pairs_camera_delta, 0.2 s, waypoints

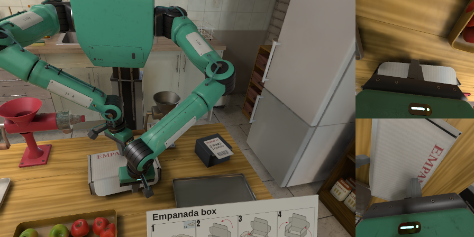R -217 132 901, 3 81 58, -81 -32 49, 0. L -153 248 810, -20 69 70, -94 6 -33, 0. Base. Camera 717, 7 -82 -57

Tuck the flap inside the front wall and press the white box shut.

R: position x=-2 y=+7 z=+7 rotation rx=+0.8 ry=+0.0 rz=+0.2 grip=+1 | L: position x=+4 y=+9 z=-10 rotation rx=-0.2 ry=+0.0 rz=-0.1 grip=+4 | base forward=+0 left=+0 turn_left=+0.0
